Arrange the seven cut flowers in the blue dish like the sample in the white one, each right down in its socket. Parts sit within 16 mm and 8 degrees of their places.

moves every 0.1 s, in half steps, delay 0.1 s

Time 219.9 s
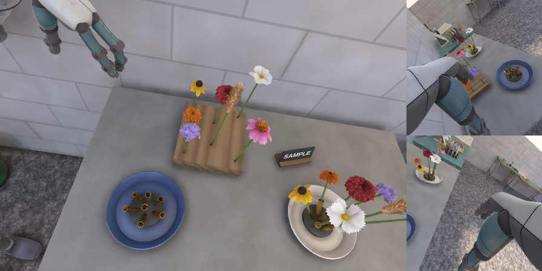C558 R456570222500600500595500469119t521486652i530630654m506630655e374556137 L447589349500600501405500532119t521513652i530370654m506370654e354613400

hold
B501498500
B503493500
B507487500
B510480500
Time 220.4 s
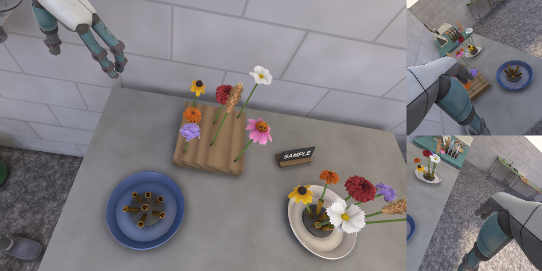C558 R456570221500600500595500469119t521486652i530630654m506630655e374556136 L447589348500600500405500532119t521513652i530370654m506370654e354613399

B513474500
B515469500
B516467500
B517465500
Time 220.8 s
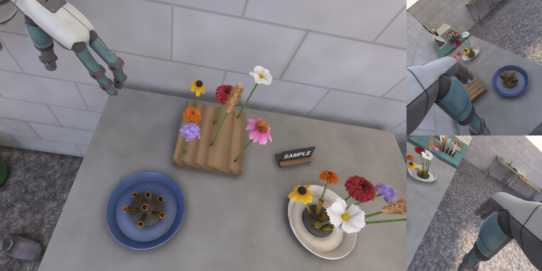C558 R458571207500600500595500469119t521486652i530630654m506630655e376556124 L449589334500600500405500532119t521513652i530370654m506370654e356613388

B517465500
B517467500
B515470500
B513473500
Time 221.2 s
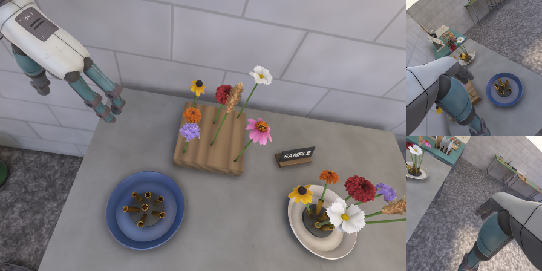C558 R461571189500600500595500469119t521486652i530630654m506630655e379556105 L451588316500600501405500532119t521513652i530370654m506370654e359613368

B511478500
B508484500
B504491500
hold
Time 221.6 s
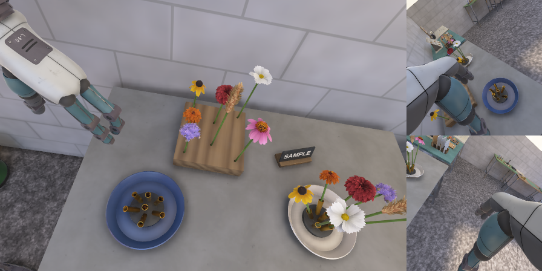C558 R462571181500600501595500469119t521486652i530630654m506630655e380556096 L453588307500600501405499532119t521513652i530370654m506370654e360613360

hold
L502504507496498499500t500499500i500501500m500501500e493500504 B500500500
L508508502495494496500t500496501i500504501m500504500e483500508
L515512498492486493500t500493501i500507501m500508500e477504508
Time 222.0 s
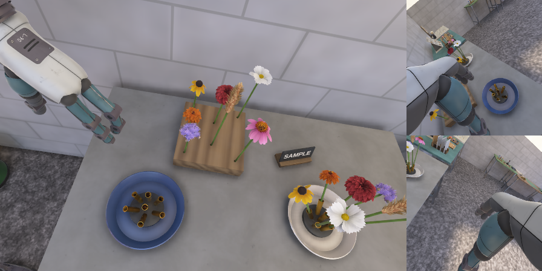C558 R462570182500600500595500469119t521486652i530630654m506630655e380556097 L453589309500600499405500531119t521513652i530372654m506370654e359613360

L520516497488480492500t500491501i500509501m500510500e478520496
L525526501484474489500t500489500i500510500m500511500e481542480
L530530503483470487500t500489500i500510500m500511500
L532532503484466485500t500489500i500510500m500511500
